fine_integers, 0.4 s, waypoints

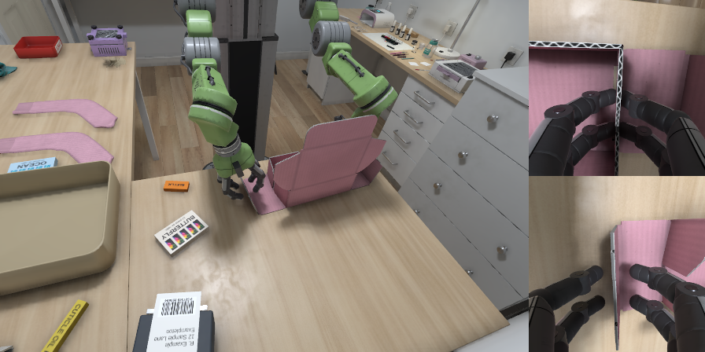R 533 -184 47, -1 29 -96, -2 96 29, 26, tips 18 -21 146, 18 21 147, -18 21 146, -18 -21 147. L 524 119 27, -8 0 -100, -3 100 0, 0, tips 18 6 146, 18 -6 146, -18 -6 141, -18 7 141. Base. Camera 972 -339 566, -63 30 -71, 35 93 8
53347,-18379,4711,330,-31021,-4590,2630,1807,-2125,14634,1842,2105,14668,-1842,2131,14643,-1842,-2143,14682,52419,11902,2705,483,-30622,-10,0,1786,632,14570,1842,-607,14559,-1842,-642,14084,-1842,734,14113,0,0,0

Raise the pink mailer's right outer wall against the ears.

53337,-18431,4721,316,-31043,-4592,1506,1807,-1538,14633,1842,1415,14674,-1842,1477,14646,-1842,-1313,14690,52246,11952,2239,532,-30799,-898,0,1808,-1492,13317,1842,2494,12636,-1842,411,13591,-1842,-345,13618,-40,-20,0
